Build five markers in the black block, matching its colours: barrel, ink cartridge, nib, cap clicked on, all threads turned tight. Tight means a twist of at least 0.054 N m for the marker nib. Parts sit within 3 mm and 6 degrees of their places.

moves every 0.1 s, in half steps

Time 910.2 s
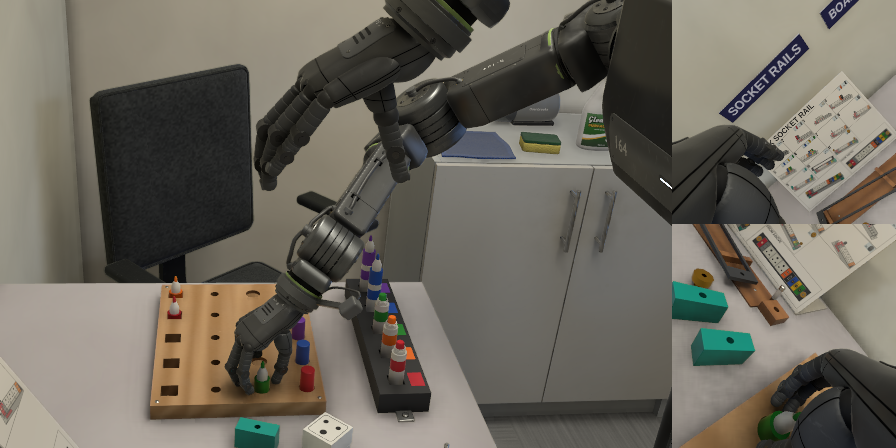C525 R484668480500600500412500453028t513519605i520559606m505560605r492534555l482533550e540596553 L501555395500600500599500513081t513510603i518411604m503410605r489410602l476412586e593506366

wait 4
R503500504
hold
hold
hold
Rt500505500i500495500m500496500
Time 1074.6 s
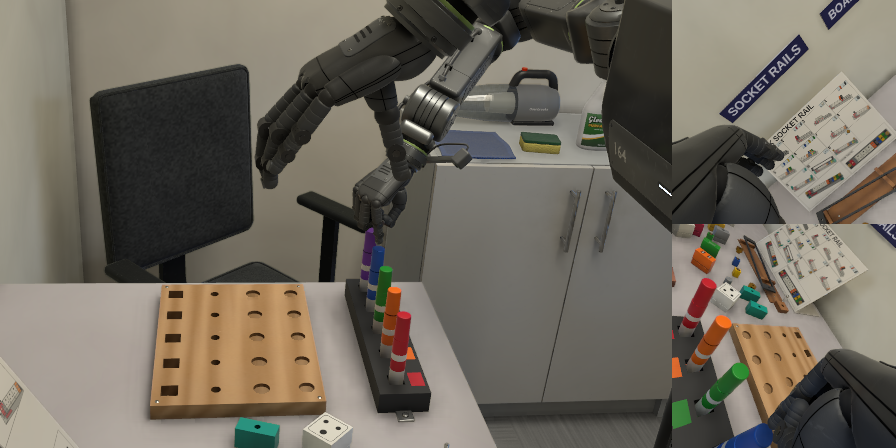C525 R523638533500600500426500433000t517537568i514541605m505536563r492534556l481533550e580561603 L501555395500600500599500513081t513510603i518411604m503410605r489410602l476412586e593508367

R499524508
R502526500
R502524500
R504526501
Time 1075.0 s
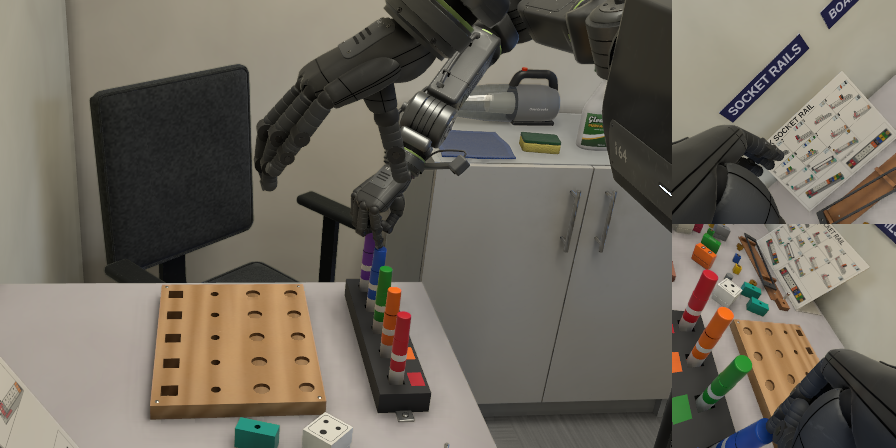C525 R523640533500600500426499433000t517537568i515537603m505536563r492534556l481533550e579561602 L501555395500600500599500513081t513510603i518411604m503410605r489410602l476412586e593508367

R503526504
R503524506i499505502
R501508508i499507503
R503494508i498510504
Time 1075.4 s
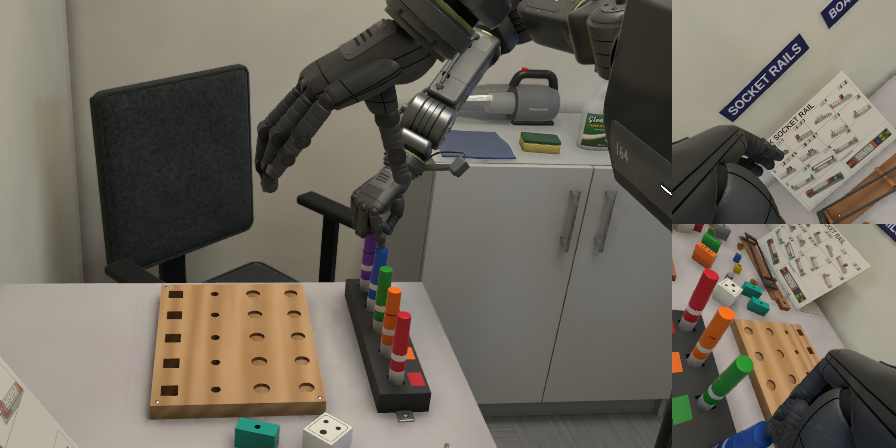C525 R523640532500600500426500433000t517537568i516534602m505536563r492534556l481533550e578562602 L501556395500600500599500513081t513510603i518411604m503410605r489410602l476412586e593508367

R503480508i498511504
R505472503
R504474499i500502501
R504482497i500498499
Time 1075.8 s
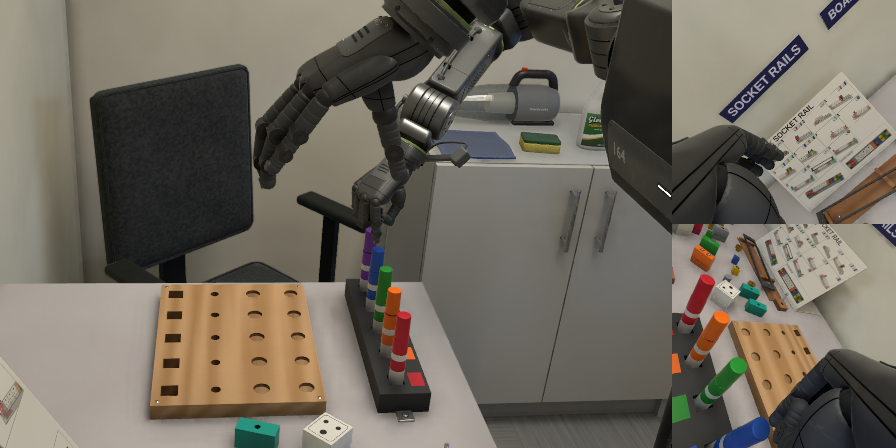C525 R523637533500600500426500433000t517537568i514544606m505536563r492534556l481533550e581561603 L500555396500600500599500513081t513510603i518411604m503410605r489410602l476412586e593508367

Ri500497499
hold
Ri500498500
Ri500499500
